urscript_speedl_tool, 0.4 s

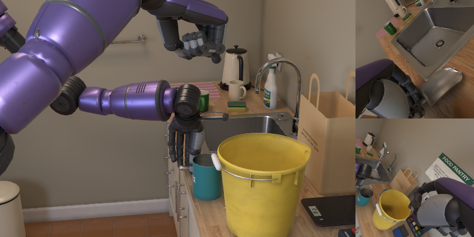R 28 361 1181, 11 99 10, 74 -14 66, 0, tips 57 136 165, 51 193 212, 9 70 112, -17 66 103, -38 66 95. L 46 912 1777, -4 99 -10, -5 -11 -99, 12, tips 27 -62 217, 37 -100 219, 7 -99 219, -22 -96 212, -49 -99 191. Camera 945, -1 37 93, 100 1 0

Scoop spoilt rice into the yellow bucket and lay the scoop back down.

speedl(in_tool([0.000, 0.000, 0.000, 0.00, 0.00, 0.00]), a=5) # right
rq_move(255) # right
set_thumb([0.000, 0.000, 0.000]) # right
set_index([0.000, 0.000, 0.000]) # right
set_middle([0.000, 0.000, 0.000]) # right
set_ring([0.000, 0.000, 0.000]) # right
set_little([0.000, 0.000, 0.000]) # right
speedl(in_tool([0.000, 0.000, 0.000, 0.00, 0.00, 0.00]), a=5) # left
rq_move(225) # left
set_thumb([0.001, 0.058, 0.017]) # left
set_index([0.000, -0.038, 0.011]) # left
set_middle([0.000, -0.024, 0.006]) # left
set_ring([-0.002, -0.018, 0.003]) # left
set_little([0.000, -0.013, 0.000]) # left
